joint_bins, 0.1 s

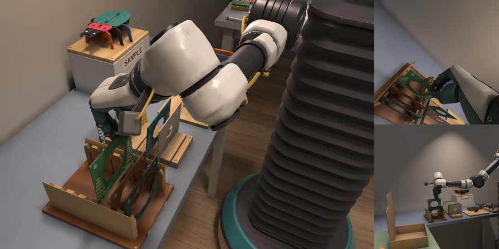R joints 44 2 53 -42 -99 75, 555 -364 168, -17 -9 -98, 9 -99 8, 0, tips 15 42 124, 24 54 125, 6 54 125, -10 43 56, -22 42 51. Torso joints 444. Base. Camera 866 -88 540, -68 -32 -65, -46 89 4

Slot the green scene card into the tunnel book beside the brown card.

128 128 122 128 133 133 2 128 128 128 128 128 128 128 128 128 128 128 128 128 128 128 128 128 128 128
